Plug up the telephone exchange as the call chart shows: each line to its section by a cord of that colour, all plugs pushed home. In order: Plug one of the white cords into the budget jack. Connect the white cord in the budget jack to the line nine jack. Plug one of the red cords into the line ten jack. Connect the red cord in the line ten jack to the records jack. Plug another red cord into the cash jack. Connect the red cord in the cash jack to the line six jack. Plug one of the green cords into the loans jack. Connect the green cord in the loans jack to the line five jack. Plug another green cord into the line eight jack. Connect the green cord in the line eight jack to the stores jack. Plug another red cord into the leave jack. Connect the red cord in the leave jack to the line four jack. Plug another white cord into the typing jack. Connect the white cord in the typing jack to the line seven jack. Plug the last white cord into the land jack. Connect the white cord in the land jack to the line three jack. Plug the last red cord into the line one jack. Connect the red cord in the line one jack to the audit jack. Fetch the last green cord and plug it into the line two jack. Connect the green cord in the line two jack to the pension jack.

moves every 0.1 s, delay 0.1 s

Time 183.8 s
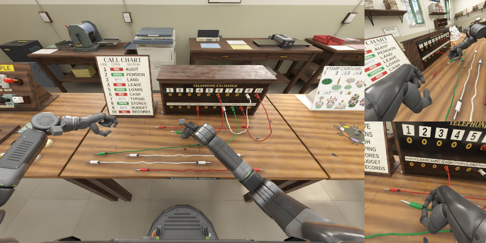C547 R501633355449585510530507595000t518536607i519553608m507545564r490543557l478542551e574620277 L417613345553585502446535423007t518469606i518437608m506457574r490460566l478461559e375591251 E500546

R521458473488528506500t501510495i501491495e484502503 L513498499
R525460479486532507500t501511494i501490493e490493516 L514499499
R530466489484534507500t501513493i502489492e499483528 L516498501
R530471498484533507500i502488492r500501499e514469539 L518498501
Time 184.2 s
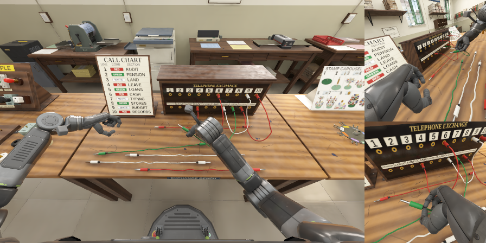C547 R510618347447583517565527571000t518537606i521553608m507545563r490543556l478542551e570618282 L422612345553585502446535423007t518469606i518437608m506457574r490460566l478461559e376592252 E500546

R529477505486530506500t502514492i501487492e539449548 L518498501
R527483508488526505500e549438545 L516499500
R529486509488526504500e541440534 L515498499
R531484512486529506500e531444526 L516497500
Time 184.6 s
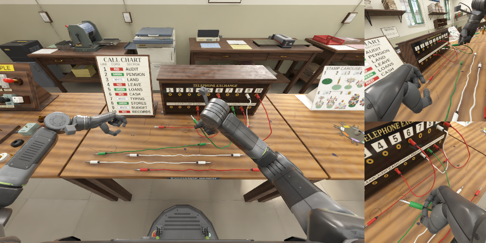C547 R521610350448582524584542535000t517537606i519552608m507545563r490543556l478542551e586597299 L428612345553585502446535423007t518469606i518437608m506457574r490460566l478461559e376593252 E500546

R532482517486531507500e523448520 L517498500
R530485526487528506500e516454516 L517498499
R525490534490521504500e507461514 L516498500500499501500
R518497541494512503500t502513493i502488493e496474513 L515498500
